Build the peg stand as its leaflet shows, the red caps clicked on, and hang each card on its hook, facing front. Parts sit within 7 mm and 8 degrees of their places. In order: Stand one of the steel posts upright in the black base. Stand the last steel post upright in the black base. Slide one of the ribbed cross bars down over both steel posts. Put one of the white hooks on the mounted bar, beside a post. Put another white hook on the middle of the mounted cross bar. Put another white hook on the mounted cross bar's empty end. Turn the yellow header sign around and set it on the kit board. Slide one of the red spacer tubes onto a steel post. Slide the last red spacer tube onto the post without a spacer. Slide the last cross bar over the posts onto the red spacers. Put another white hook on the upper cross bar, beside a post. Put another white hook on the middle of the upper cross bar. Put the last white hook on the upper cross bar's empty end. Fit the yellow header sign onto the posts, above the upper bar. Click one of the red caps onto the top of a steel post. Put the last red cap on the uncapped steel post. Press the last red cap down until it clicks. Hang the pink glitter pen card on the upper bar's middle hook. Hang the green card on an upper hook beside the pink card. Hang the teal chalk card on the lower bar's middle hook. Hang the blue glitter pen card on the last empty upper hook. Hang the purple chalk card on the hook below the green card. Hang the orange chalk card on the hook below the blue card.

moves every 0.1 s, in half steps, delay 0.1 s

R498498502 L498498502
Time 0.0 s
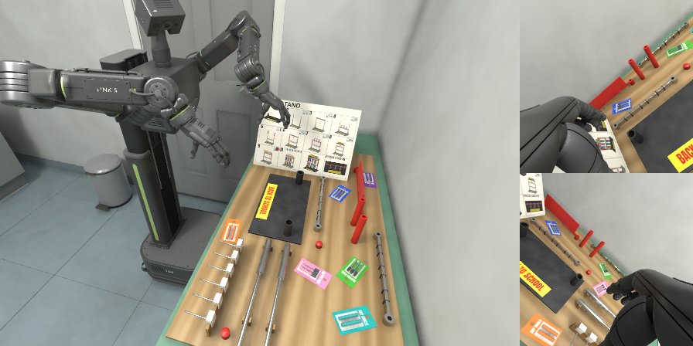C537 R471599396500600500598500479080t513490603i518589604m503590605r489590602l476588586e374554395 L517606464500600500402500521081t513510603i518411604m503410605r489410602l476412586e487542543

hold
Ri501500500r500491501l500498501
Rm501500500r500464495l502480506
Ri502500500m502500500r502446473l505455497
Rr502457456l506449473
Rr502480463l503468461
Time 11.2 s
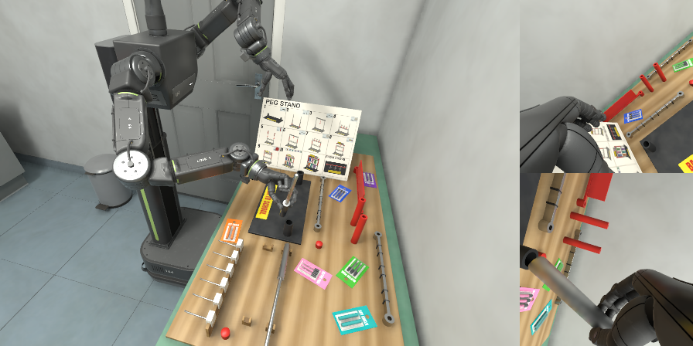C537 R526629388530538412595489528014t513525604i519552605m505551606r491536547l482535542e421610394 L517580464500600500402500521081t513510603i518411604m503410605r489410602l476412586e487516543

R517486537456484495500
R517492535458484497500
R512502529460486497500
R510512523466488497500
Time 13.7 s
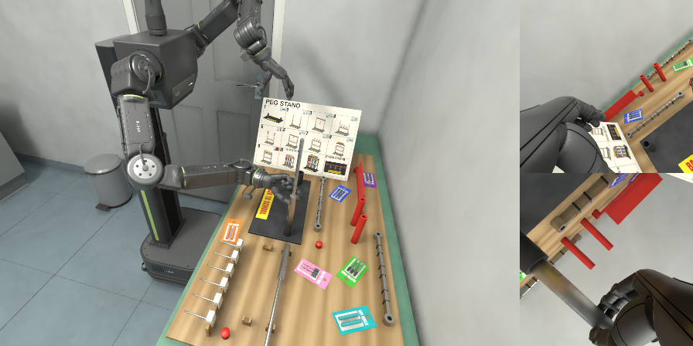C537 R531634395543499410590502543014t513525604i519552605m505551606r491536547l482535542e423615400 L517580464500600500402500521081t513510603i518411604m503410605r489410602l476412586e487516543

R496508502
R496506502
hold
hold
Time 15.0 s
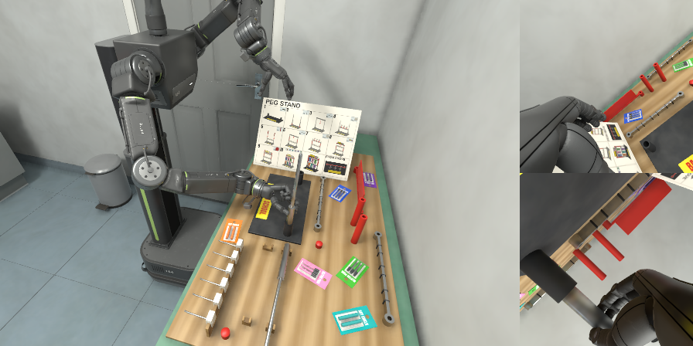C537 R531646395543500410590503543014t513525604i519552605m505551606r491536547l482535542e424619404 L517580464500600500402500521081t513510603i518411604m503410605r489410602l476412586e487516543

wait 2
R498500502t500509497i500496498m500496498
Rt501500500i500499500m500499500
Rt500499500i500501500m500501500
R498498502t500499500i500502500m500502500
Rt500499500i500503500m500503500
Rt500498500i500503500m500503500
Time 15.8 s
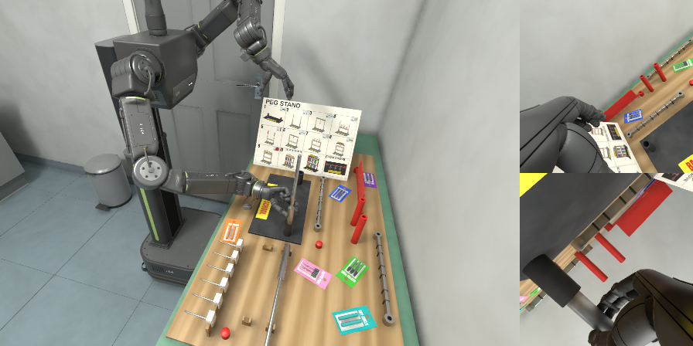C537 R531647395543500410590503543019t512522604i519554605m506554606r491536547l482535542e424619404 L517580464500600500402500521081t513510603i518411604m503410605r489410602l476412586e487516543

Rt500495500i500506500m500507500r500498502l500499503
Rr500498503
Rt500498500r500499505l501498505
Rr500500504l500500503
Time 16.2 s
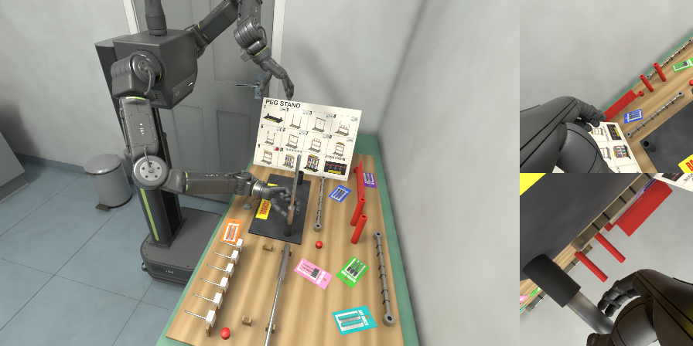C537 R531647395543500410590503543029t512518604i520560605m506560606r491534550l482534546e424619404 L517580464500600500402500521081t513510603i518411604m503410605r489410602l476412586e487516543

R495498508t500496500i500505500m500505499r500500502l500500502
R488498523r500500502l500500501
R479498542m500503500l500500501
R469496561r500500502e488510507
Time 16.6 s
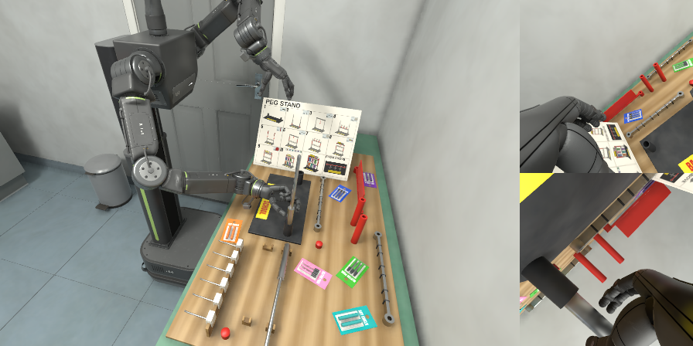C537 R530647398543500410590503543037t512514604i520564605m506565605r491534553l481534548e423620405 L517580464500600500402500521081t513510603i518411604m503410605r489410602l476412586e487516543

R452486558504502500500l501500501e476504498
R429474538514506501500r500500501
R418468508524510502500r500500501
R424468482534514501500
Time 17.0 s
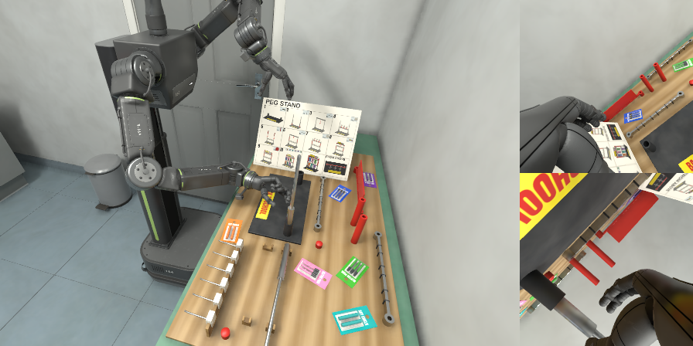C537 R521645405542505409591501542038t512514604i520565605m506564605r491534555l482534549e419620404 L517580464500600500402500521081t513510603i518411604m503410605r489410602l476412586e487516543

R441472464538516501500l500499501
R458476455542518503500
R470478452542518503500
R478478452542518503500
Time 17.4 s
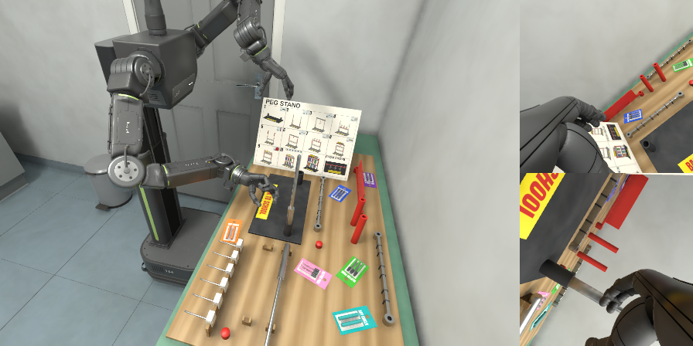C537 R511641398532529410595493532038t512514604i520565605m506564605r491534555l482533550e410614396 L517580464500600500402500521081t513510603i518411604m503410605r489410602l476412586e487516543

R484480451542518503500
R488480451542516503500
R494482450542516503500
R500484450542516501500e502462474
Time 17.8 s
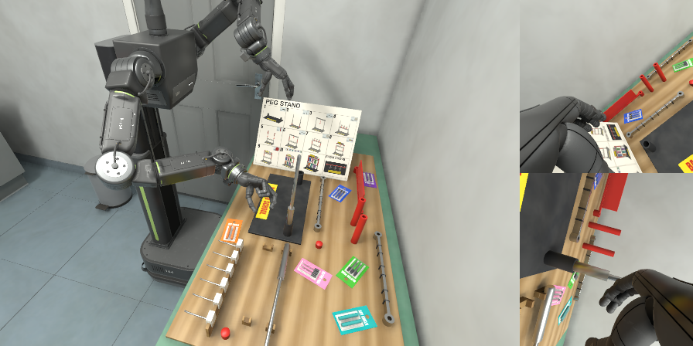C537 R509639389523552417597488520038t512514604i520565605m506564605r491534555l482533550e407608392 L517580464500600500402500521081t513510603i518411604m503410605r489410602l476412586e487516543

R504486450542516501500
R508488447542516503500
R512490447544516503500
R514494447544516503500
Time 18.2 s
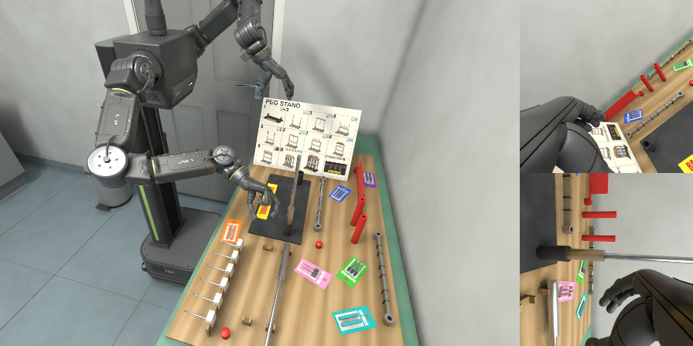C537 R510638381515571431599486507038t512514604i520565605m506564605r491534555l482533550e408602388 L517580464500600500402500521081t513510603i518411604m503410605r489410602l476412586e487516543

R518496444544516503500
R520500444542514503500
R524502446542514503500
R526508446542514501500
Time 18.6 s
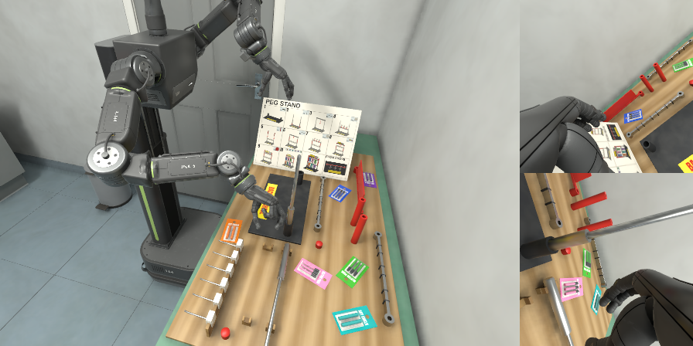C537 R513639371508587451599488495038t512514604i520565605m506564605r491534555l482533550e412599387 L517580464500600500402500521081t513510603i518411604m503410605r489410602l476412586e487516543

R528514446544514501500
R530522444544514503500
R530532446542514503500
R532544447542514503500
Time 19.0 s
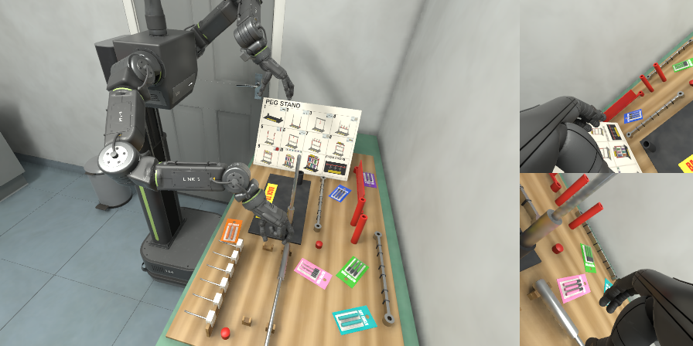C537 R518643362503597475598493484038t512514604i520565605m506564605r491534555l482533550e420600388 L517580464500600500402500521081t513510603i518411604m503410605r489410602l476412586e487516543

R527556458538512501500
R522564468532510502500
R512562479524508500500
R505554490516506501500
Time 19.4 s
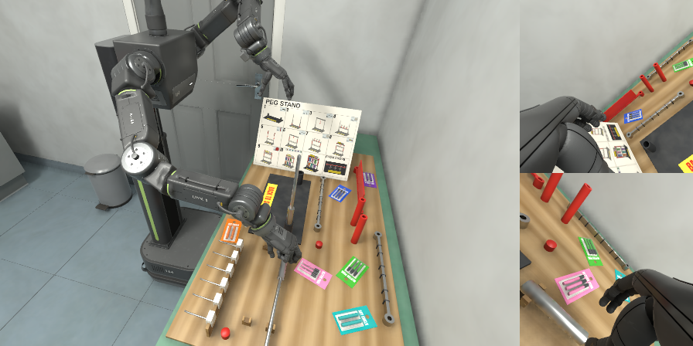C537 R523653356501600496597498477038t512514604i520565605m506564605r491534555l482533550e432602393 L517580464500600500402500521081t513510603i518411604m503410605r489410602l476412586e487516543

R500538498508504501500
R498520502
R498508502
hold
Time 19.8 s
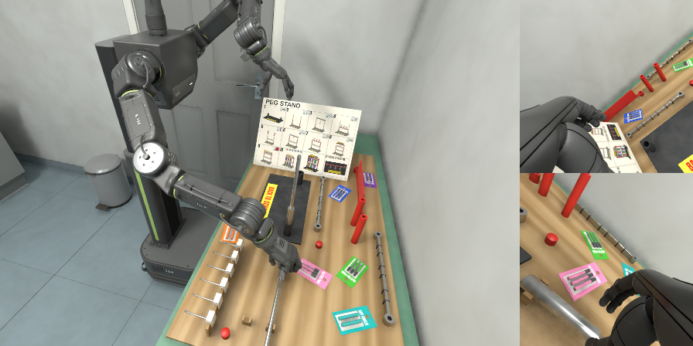C537 R523658355500600500597500475038t512514604i520565605m506564605r491534555l482533550e435602395 L517580464500600500402500521081t513510603i518411604m503410605r489410602l476412586e487516543

R498498502
hold
R498498504t500503500i500497500m500497500
R498512504i500499500m500498500
R498526504t501509499i500496500m500495499r500500499l501500499
R498534504t500501500i500499500m500499500r500499500l501500500
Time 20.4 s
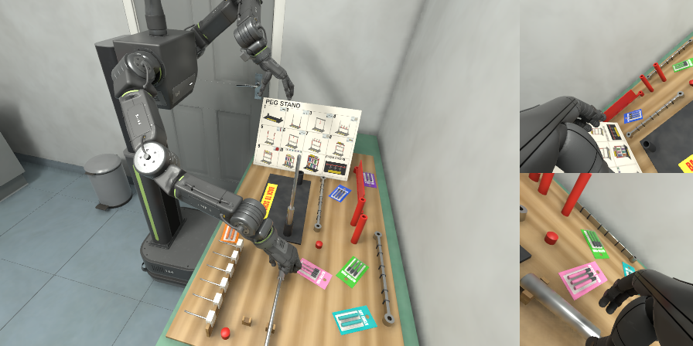C537 R523660355500600500597500475033t512516604i520563605m506562605r491534555l482533550e436603396 L517580464500600500402500521081t513510603i518411604m503410605r489410602l476412586e487516543

R498534504t501507499i500496499m500496499r500500499l500500499
R496528502t500498501i501500500m500501500r500500501l500500501
R498520502
R498510502
